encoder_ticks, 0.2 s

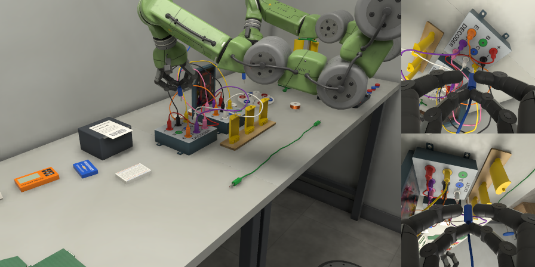R joints 1 30 57 18 150 157 -72, 582 -71 181, -23 56 -80, -95 -31 6, 12, tips 18 -14 131, 18 14 130, -18 6 144, -18 -5 142. L joints 17 20 68 27 139 156 -35, 596 248 199, 7 -40 -92, 80 57 -19, 12, tips 18 14 131, 18 -14 130, -18 -3 145, -18 9 145. Torso joints 675. Base. Camera -140 1025 560, 58 -69 -43, -76 -65 0
2065,2387,2698,2250,3756,3834,1225,12,18,-14,131,18,14,130,-18,6,144,-18,-5,142,2239,2274,2824,2360,3632,3826,1655,12,18,14,131,18,-14,130,-18,-3,145,-18,9,145,675,0,0,2048

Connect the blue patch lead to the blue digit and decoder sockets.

2054,2391,2677,2253,3765,3814,1205,12,18,-14,130,18,14,130,-18,-12,133,-18,2,138,2240,2234,2802,2431,3670,3791,1682,12,18,14,130,18,-14,130,-18,16,135,-18,-8,137,675,0,0,2048
